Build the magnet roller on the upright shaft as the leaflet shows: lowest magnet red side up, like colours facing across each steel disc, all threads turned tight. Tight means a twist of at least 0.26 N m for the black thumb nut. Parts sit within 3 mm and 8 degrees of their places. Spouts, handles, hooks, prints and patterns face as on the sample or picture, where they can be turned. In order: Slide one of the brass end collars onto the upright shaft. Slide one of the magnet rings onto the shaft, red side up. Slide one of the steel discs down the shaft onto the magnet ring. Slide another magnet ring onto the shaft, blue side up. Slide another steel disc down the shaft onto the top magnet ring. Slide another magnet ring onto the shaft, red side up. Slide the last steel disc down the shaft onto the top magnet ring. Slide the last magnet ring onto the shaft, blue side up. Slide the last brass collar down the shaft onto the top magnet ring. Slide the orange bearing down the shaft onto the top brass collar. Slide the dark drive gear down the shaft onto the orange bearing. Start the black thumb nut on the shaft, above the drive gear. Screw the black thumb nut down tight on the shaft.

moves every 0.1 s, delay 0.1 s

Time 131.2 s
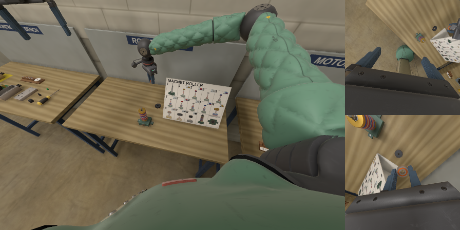C553 R461625412501600500441500580031e580535388 L395539364500600500595500531110e323504262 E482553

R482505449
R486508448e481503503
R490510451
R494512458
R497514463
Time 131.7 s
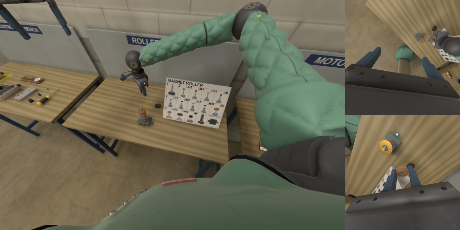C553 R452629386501600500441500580031e572535389 L396539364500600500595500531110e323504262 E482553

R500513472
R502513478
R502511486
R501509493
R501504497
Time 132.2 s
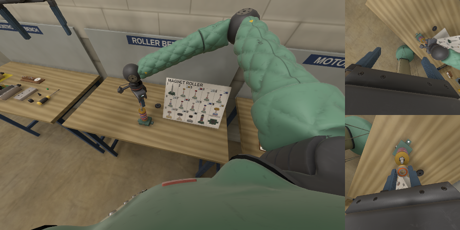C553 R452637375501600500441500580031e570539389 L396539364500600500595500531110e323504262 E482553

hold
R501498499
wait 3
R502499500
R503499500
hold
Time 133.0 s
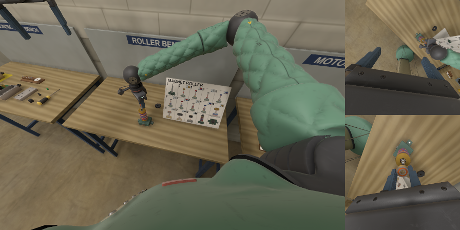C553 R452638374501600500441500580031e570540389 L396539364500600500595500531110e323504262 E482553

hold
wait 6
R496500497
R491503496
R491506496501500501500
R496508498
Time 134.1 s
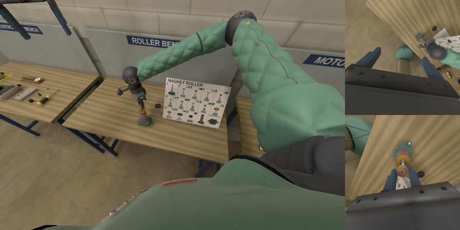C553 R449639374501600500440500580031e567541390 L396539364500600500595500531110e323504262 E482553

R500509499
R502509499e495507501
R502508499
R502508499
R501510499
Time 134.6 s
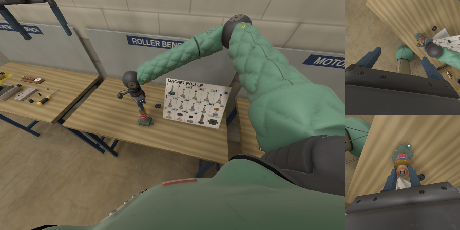C553 R449645373500600501441499580031e566544390 L396539364500600500595500531110e323504262 E482553

R501510499
R501510499
R501509499
R501507499
hold
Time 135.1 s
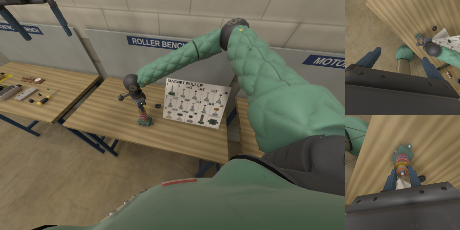C553 R448648374500600501441499580031e565546391 L396539364500600500595500531110e323504263 E482553

hold
R501503499
R501500499
R501499499
R501499499500500500515
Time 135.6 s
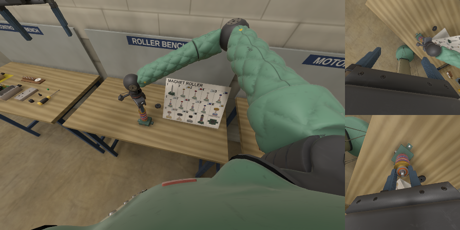C553 R449647374500600501441500580031e565546390 L395539364500600500595500531110e323504263 E482553

hold
hold
hold
hold
hold
R502496499499502501521
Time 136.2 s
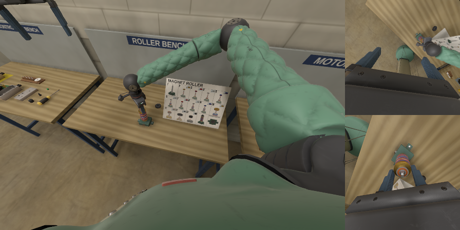C553 R449648373500600501441500580046e565546390 L396539364500600500595500531110e323504262 E482553

R501493499499505501500
R501490500499509502500
R500487501499512502500
R500485502498515503500
R499483504498517503500e506497500
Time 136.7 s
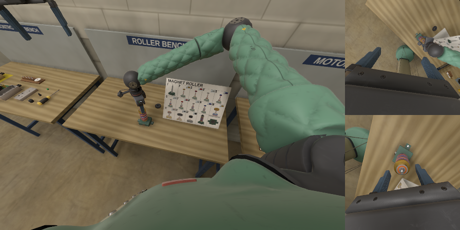C553 R448643374497600498455500590067e568545390 L396539364500600500595500531110e323504262 E482553

R498483507499519504500 Le502503508
R497483509499519504500e503499499
R497489511499519504500 Le503507507
R496487516500519504500
R497493517500519504500
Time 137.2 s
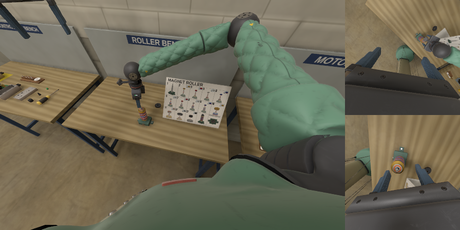C553 R446635380489599499489500599067e572542389 L396539364500600500595500531110e323504262 E482553

R499498517500519504500
R499499518500519504500
R500502518500519504500
R501504517501519504500
R503506516501519504500
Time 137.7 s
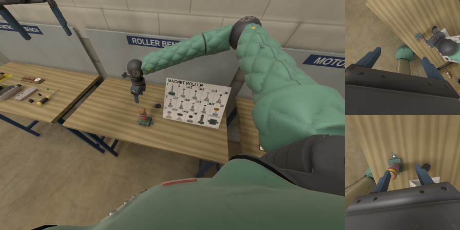C553 R445636390482598505527500596067e576545389 L396539364500600500595500531110e323504262 E482553

R504507516502519504500
R505508515502519504500
R505508514502519504500
R506509514502519503500e500510501
R507509514503519503500e499508501
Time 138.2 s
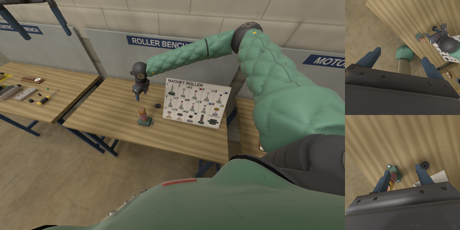C553 R447641398479597513556501583067e579549389 L396539364500600500595500531110e323504262 E482553

R508510513503519503500e500510500 Le502503508
R510511512503519503500e501513500 Le502503508
R510510512503519503500e499512500
R511510510503519503500
R511510509503519502500
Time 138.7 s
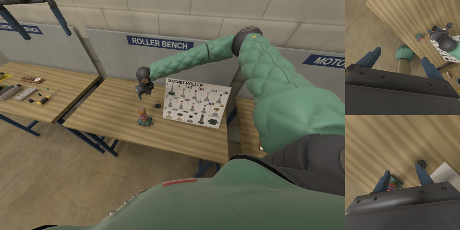C553 R451647405481595525581501558067e581553388 L395539364500600500595500531110e323504262 E482553

R512511509504519502500
R511511508504519502500
R512511508504519501500
R513511507504519501500
R513511506504519501500e494513500
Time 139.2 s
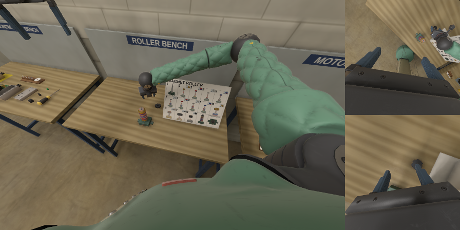C553 R457653410490592537596500527067e582559388 L395539364500600500595500531110e323504262 E482553

R513512506504519501500e493513500
R513512505504519500500e490512501
R514512504504519500500
R513511504504519500500
R513512504504519499500
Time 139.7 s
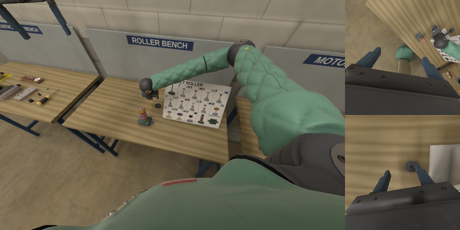C553 R463660413503589545600501492067e580565388 L395538364500600500595500531110e323504262 E482553

R513513503504518499500
R512512502504517499500
R510512500503516499500
R508510500503514499500e484511500
R506508500503511499500e486509500
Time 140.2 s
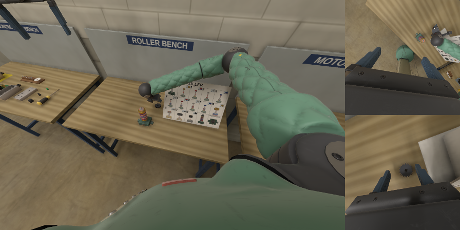C553 R468667414519586547592500462067e575572387 L395539364500600500595500531110e323504262 E482553

R505507500502509499500
R503506499501507499500
R502502500501505500500
R501501499501503500500
hold
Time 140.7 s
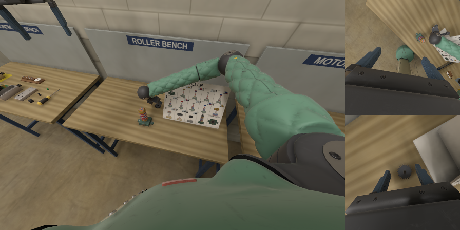C553 R469671414526585546587500451067e572575387 L396539364500600500595500531110e323504262 E482553

hold
hold
R503506500
R503514500
R503519500
R502519499
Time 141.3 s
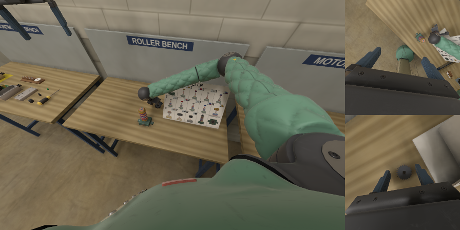C553 R470675415526585546587500451067e572578387 L396539364500600500595500531110e323504262 E482553

R501516499
R501511499
R501505499
R501501499
hold
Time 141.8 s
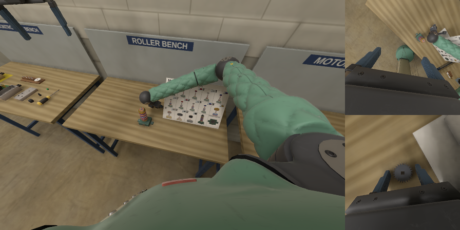C553 R470682415526585546587500451067e571582386 L396539364500600500595500531110e323504262 E482553

R501499499499500500460
R501499499499500500460
R501499499500500500460
R501498499501500500490
R501498499500499500490
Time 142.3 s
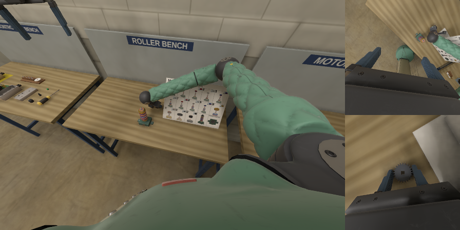C553 R470682415526585546587500451050e571582386 L396539364500600500595500531110e323504262 E482553

R501499500500500500490
Re494501500
hold
hold
hold
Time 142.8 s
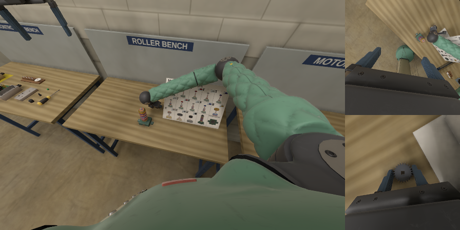C553 R470682415526585546587500451050e570581386 L396539364500600500595500531110e323504262 E482553

hold
R501492498
R501485498500501501500
R500476497500502501500
R499470495500503500500e496489503
R497461491500505500500e493485504
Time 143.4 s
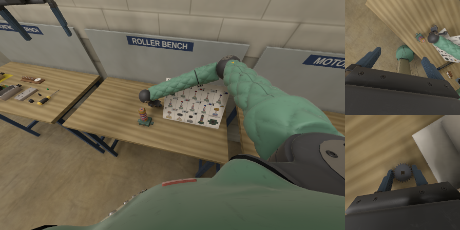C553 R470675414526585545586500449050e572578387 L396539364500600500595500531110e323504262 E482553

R495456486500506500500e492484504
R492455480500506500500e490487503
R490456476500505499500e487488503
R488459472500505499500e483490503
R486460468500506500500e479491503
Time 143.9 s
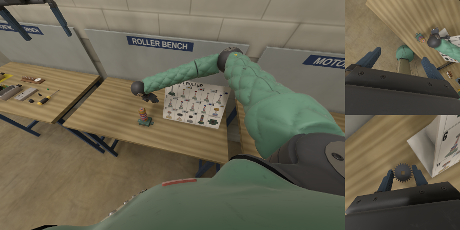C553 R465654405531585543581500441050e568569389 L396540364500600500595500531110e323504262 E482553

R485464466500506500500e478491503
R484467464500506500500e471484503
R484471464500506500500e467468504
R484475465500505500500e465461503
R486483468500504500500e469477500 Le502501507
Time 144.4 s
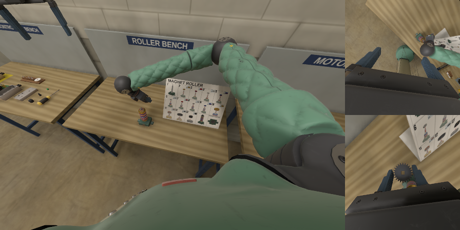C553 R457635386535585540574501433050e555554390 L396538364500600500595500531110e323504262 E482553

R487489471500504500500e470483499
R491499477499504500500e473485498 Le501501507
R495506484e478494498
R497508491500502500500
R500508496
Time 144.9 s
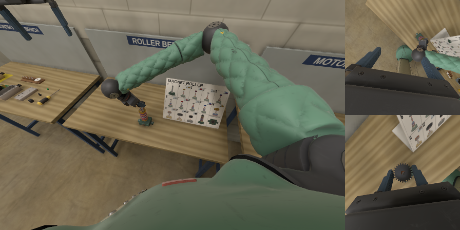C553 R451635375538585537570500429050e545549390 L396539364500600500595500531110e324504263 E482553

hold
hold
R501498499
hold
hold
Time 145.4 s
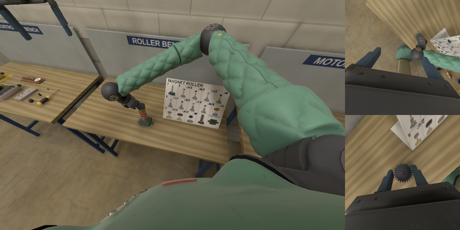C553 R451637374538585537570500428050e544550390 L396539364500600500595500531110e323504262 E482553

hold
hold
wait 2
R501502500500501500500
R500507501500502500500
R500509501
